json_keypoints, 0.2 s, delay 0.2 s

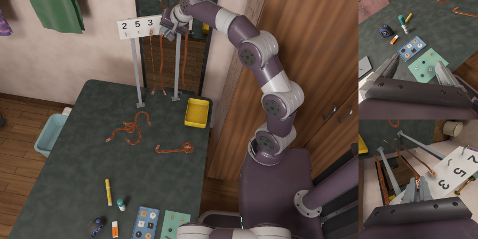R 485 -572 503, 46 -36 -81, 89 10 45, 12. L 351 95 132, 64 -43 -64, -73 -61 -32, 94. Camera 377 301 1181, 1 -56 -83, -100 -9 4
{"right": {"points": [430.1, -528.6, 600.2, 470.5, -573.9, 495.5, 499.0, -570.5, 509.9]}, "left": {"points": [274.8, 146.6, 208.7, 309.7, 60.0, 114.3, 392.8, 129.1, 150.3]}}

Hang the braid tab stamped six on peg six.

{"right": {"points": [430.5, -529.5, 600.0, 464.6, -575.4, 492.0, 505.5, -570.6, 512.8]}, "left": {"points": [274.9, 146.5, 208.7, 309.8, 59.8, 114.3, 392.9, 129.0, 150.2]}}
